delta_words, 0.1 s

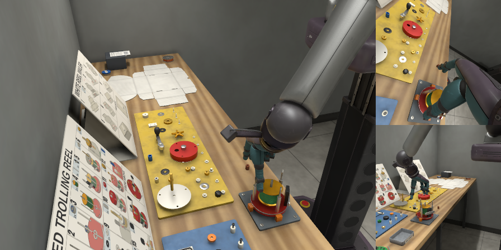R 150 483 561, -1 100 0, -5 0 100, 96, tips 15 -12 123, 23 106 124, 7 106 125, -10 40 66, -21 39 60. Base. Camera 614, -1 53 85, 100 3 0

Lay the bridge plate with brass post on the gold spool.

R left 57 down 7 away 8 ccw 12t500500500i499500500m500500500r500500500l499500500 B500500500
